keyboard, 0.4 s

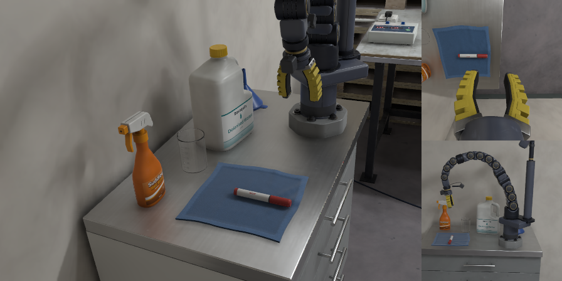R 142 358 807, 11 98 17, 85 0 -53, 42. Camera 638, -4 49 87, 100 9 0

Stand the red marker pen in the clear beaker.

> a28 f34 w12 i3 e16 l3 x2
